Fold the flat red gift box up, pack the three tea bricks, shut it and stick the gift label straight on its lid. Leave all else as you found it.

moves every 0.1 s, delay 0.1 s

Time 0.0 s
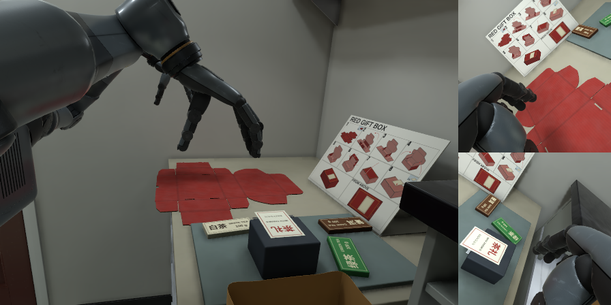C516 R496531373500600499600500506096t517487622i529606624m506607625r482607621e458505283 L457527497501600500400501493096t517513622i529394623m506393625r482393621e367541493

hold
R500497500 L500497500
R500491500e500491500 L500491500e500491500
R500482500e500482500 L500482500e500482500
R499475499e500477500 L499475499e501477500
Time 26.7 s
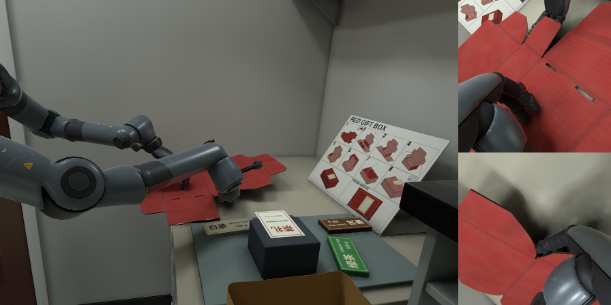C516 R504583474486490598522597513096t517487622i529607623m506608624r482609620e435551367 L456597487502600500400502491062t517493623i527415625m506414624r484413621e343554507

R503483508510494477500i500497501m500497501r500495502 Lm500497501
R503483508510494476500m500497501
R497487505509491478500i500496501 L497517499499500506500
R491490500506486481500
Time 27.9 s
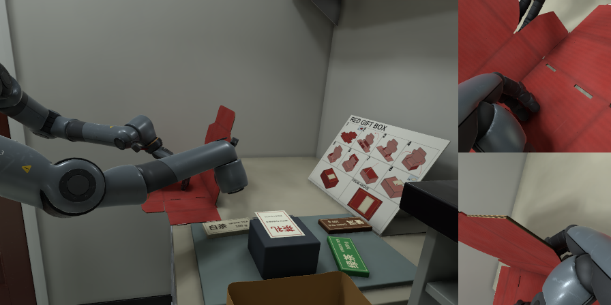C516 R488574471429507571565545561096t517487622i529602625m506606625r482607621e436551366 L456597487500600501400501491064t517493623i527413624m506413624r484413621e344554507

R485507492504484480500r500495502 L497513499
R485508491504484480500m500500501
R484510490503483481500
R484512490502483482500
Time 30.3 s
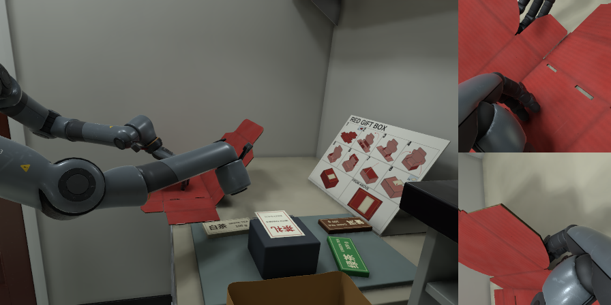C516 R499577469448499585560571537096t517487622i529606623m506607625r482607621e437550364 L456597487500600501400500491063t517493623i527413625m506413624r484413621e344554507

R503514475489492495500
hold
hold
R501501502499499500500
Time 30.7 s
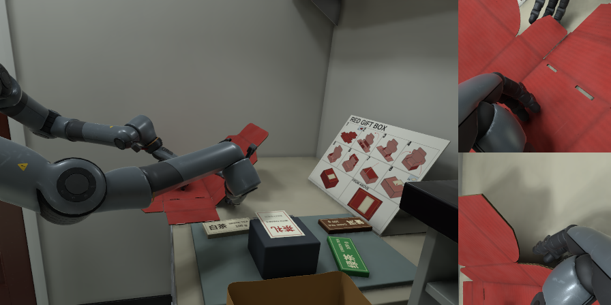C516 R500582460441513580560572533096t517487622i529606623m506607625r482607621e439549360 L456597487500600501400500491063t517493623i527414625m506414625r484413621e344554507

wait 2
Li500500499m500498501
hold
R501502501
R502503502 Lm500498502
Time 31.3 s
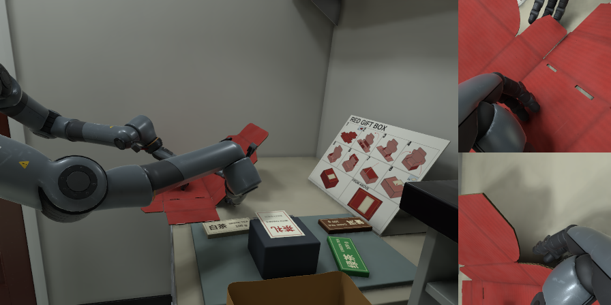C516 R500582460440513579560573533096t517487622i529606623m506607625r482607621e439549360 L456597487500600501400500491063t517493623i527413624m506413624r484413621e344554507

hold
Li500500501
R501501502
hold
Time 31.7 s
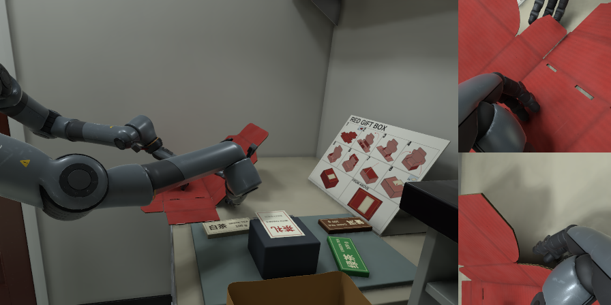C516 R500582460440513579560573533096t517487622i529606623m506607625r482607621e439548361 L456597487500600501400500491063t517493623i527413624m506413624r484413621e344554507

R500500501 Lm500498502
R495494499500499501500
R488488497500498501500e500510482
R485486498e499511479
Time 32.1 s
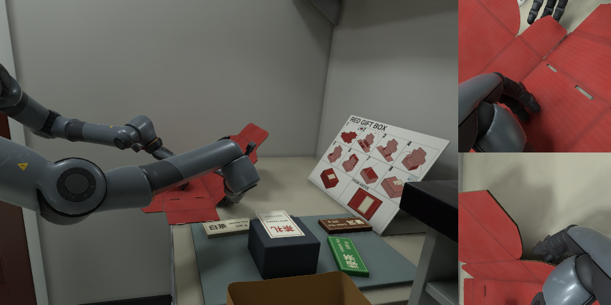C516 R498580460440513579560573534096t517487622i529606623m506607625r482607621e439549360 L456597487500600501400500491063t517493623i527414625m506413624r484413621e344554507

R483486502
R483487507m500499500
R484489511
R485491516m500498500 Lm500497502
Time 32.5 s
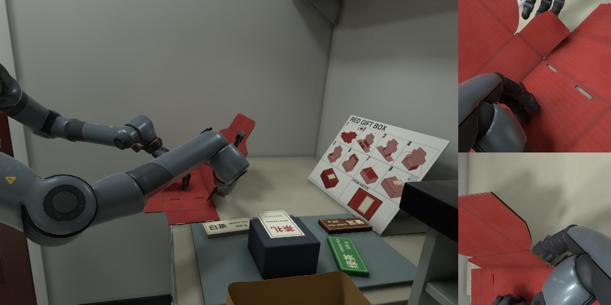C516 R490574461439513578559573534096t517487622i529606623m506609624r482607621e438554352 L456597487500600501400500491063t517493623i527414625m506413625r484413621e344554507

R486494519
R489497523
R493501525m500497500e502491515
R497505526e504486516
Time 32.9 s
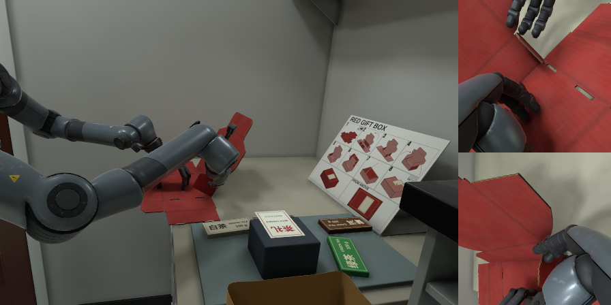C516 R485572469439513578559573534096t517487622i529606623m506608624r482607621e437554355 L456597487500600501400500491063t517493623i527413625m506413625r484413621e344554507

R500506523e502487518
R502505513m500500501 Li500501500
R502502501
R502497480m500501501
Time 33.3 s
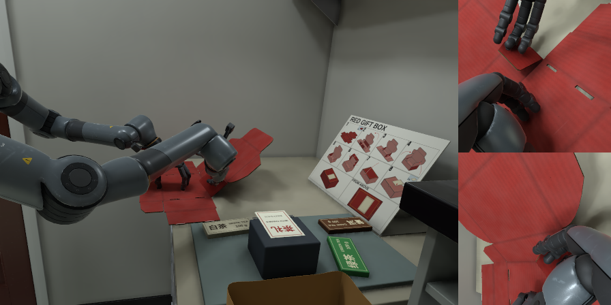C516 R484573476439513578559573534096t517487622i529606623m506605625r482607621e438549362 L456597487500600501400500491063t517493623i527413625m506413625r484413621e344553506

R501494462m500502500e499520462
R499494453
R496494453
R494494454
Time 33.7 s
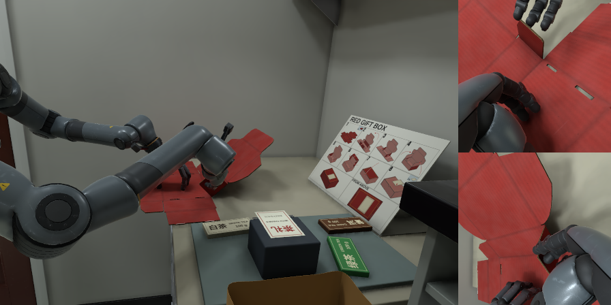C516 R483570460439513579559573534096t517487622i529606623m506607625r482607621e437556348 L456597487500600501400500491063t517493623i527414625m506413625r484413621e344554507

R494496459
R497498475
R500500492
hold
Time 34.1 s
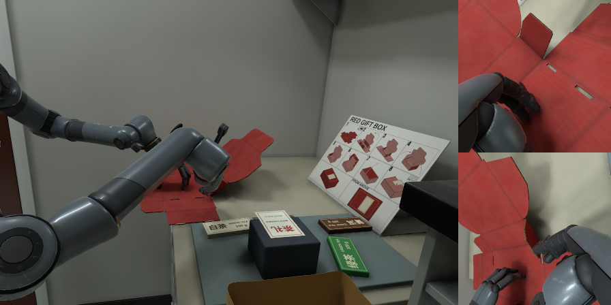C516 R480568446439513578559573534096t517487622i529606623m506607625r482607621e434561333 L456597487500600501400500491063t517493623i527414625m506413625r484413621e344554507

hold
R497502500496499489500 L497503499
R491503500492498478500 L498494501498501504500m500497501
R488503500490497474500 L502493507498511503500
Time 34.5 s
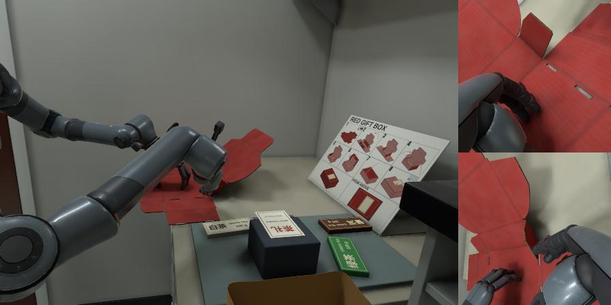C516 R478570447441527576569565531096t517487622i529606623m506607625r482607621e434560331 L455596487498600500400498492064t517493623i527414625m506411626r484413621e344553507

R486502500489497474500 L506495514499522501500m500501499
R485503500489497474500 L507498518499527500500i500499500m500502499
R486504500490497474500 L507499520499527500500m500502499
R486504500490497473500 L508499520499527499500
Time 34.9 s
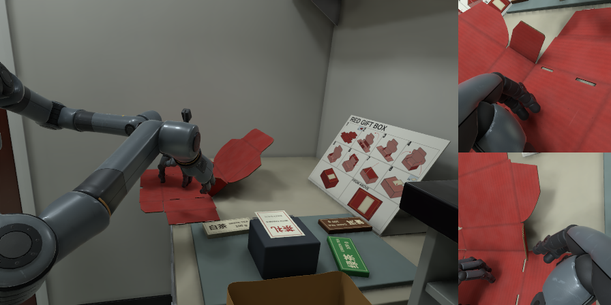C516 R473572446454560566588539525096t517487622i529606623m506607625r482607621e435558328 L458595494497600501404497527064t517493623i527414625m506412625r484413621e348545511

R485504500490498473500 L508499519499527499500
R483505500490498474500 L507498518499527499500
R481508500490498474500 L507499518499528499500
R476512501490498474500 L508499519499528499500
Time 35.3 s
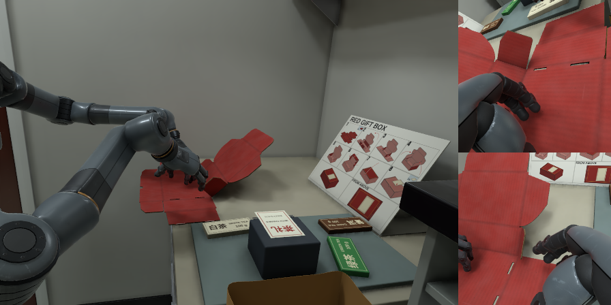C516 R468575446477581554596511524096t517487622i529606623m506607625r482607621e435558327 L461594501498600500419499559064t517493623i527413625m506413625r484413621e354542512

R472516502490499474500 L508499519500528499500
R470517503490499474500 L508499519500528499500
R470517502490499474500e497505513 L507500517500526500500
R470517502490499474500e497504516 L504506510500516500500
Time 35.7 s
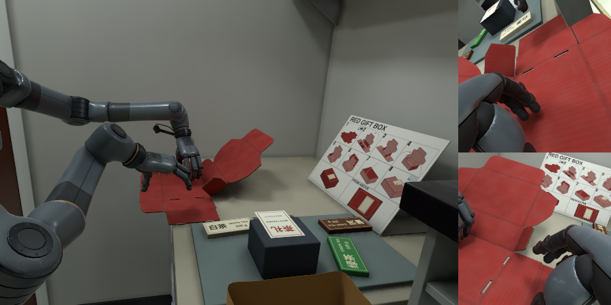C516 R457581446510591540594478527096t517487622i529606623m506607625r482607621e433561331 L465594509500600500450500586064t517493623i527413625m506413625r484413621e369541509

R469519503491500474500e496506520 L501513503
R466520507494499476500 L499516501
R463522511498497478500 L499515501
R460524516502495482500 L499514501
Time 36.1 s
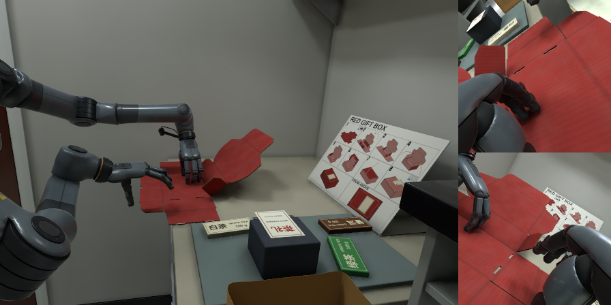C516 R444589448543585530579449533096t517487622i529606623m506607625r482607621e432563339 L466598510501600499458501591063t517493623i527413625m506413624r484413621e376541506

R458527520504494484500e484512526
R458528522505494485500e482511528 Lm500500501
R459528522506494486500e478511529
R463530522506494487500e476511527
